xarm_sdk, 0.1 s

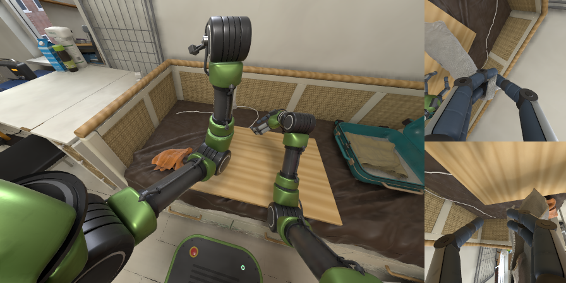R 682 -71 243, 32 60 -73, -93 34 -14, 40, tips 0 -29 145, 12 28 146, -12 28 147. L 642 128 540, 71 14 -69, 59 41 69, 0, tips 0 4 145, 12 -4 147, -12 -5 147. Base. Head 14 48. Camera 111 18 719, 65 16 -74, 24 -97 0
right.set_servo_cartesian([682.0, -70.6, 243.3, -169.3, 41.7, -102.7])
right.set_gripper_position(269)
right.move_thumb(0.0, -29.1, 145.4)
right.move_index(11.5, 27.8, 146.4)
right.move_middle(-11.5, 28.1, 146.6)
left.set_servo_cartesian([642.0, 128.2, 539.6, 134.7, 12.0, 112.5])
left.set_gripper_position(0)
left.move_thumb(0.0, 4.3, 145.5)
left.move_index(11.5, -4.4, 147.0)
left.move_middle(-11.5, -5.4, 146.7)
base.move(0.0, 0.0, 0.0)
head.move(13.9, 47.9)

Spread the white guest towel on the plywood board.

right.set_servo_cartesian([677.7, -75.2, 221.1, -170.4, 42.1, -104.2])
right.set_gripper_position(268)
right.move_thumb(0.0, -29.0, 145.4)
right.move_index(11.5, 27.5, 146.3)
right.move_middle(-11.5, 28.3, 146.5)
left.set_servo_cartesian([641.9, 128.3, 539.8, 134.7, 12.1, 112.5])
left.move_thumb(0.0, -25.4, 125.7)
left.move_index(11.5, 19.1, 133.1)
left.move_middle(-11.5, 17.8, 133.6)
base.move(0.1, -0.1, 0.0)
head.move(13.8, 47.9)
